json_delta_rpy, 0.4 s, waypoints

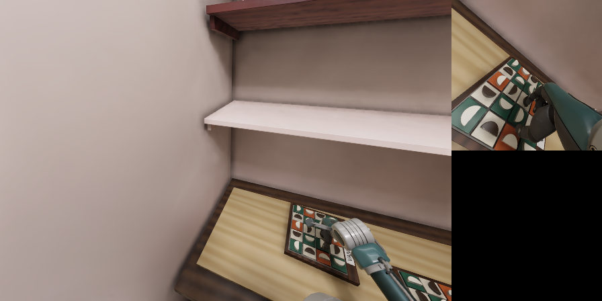R 170 -588 78, -4 -3 -100, 49 -87 0, 30, tips 15 16 124, 15 78 125, 7 44 72, -10 41 63, -21 38 57. Base. Camera 122 -60 692, 70 -52 -49, -60 -80 0

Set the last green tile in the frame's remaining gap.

{"arm": {"position": {"x": -27.4, "y": -2.9, "z": 53.1}, "rotation": {"roll": 0.1, "pitch": -0.7, "yaw": 0.4}, "grip": 0.64, "thumb": {"thumb_x": 0.0, "thumb_y": -21.3, "thumb_z": 0.1}, "index": {"index_x": 0.0, "index_y": 21.6, "index_z": 0.1}, "middle": {"middle_x": 0.0, "middle_y": -0.7, "middle_z": 1.5}, "ring": {"ring_x": 0.0, "ring_y": 0.0, "ring_z": 2.0}, "little": {"little_x": -0.2, "little_y": 0.6, "little_z": 1.1}}, "base": {"forward": 0.1, "left": 0.0, "turn_left": 0.0}}
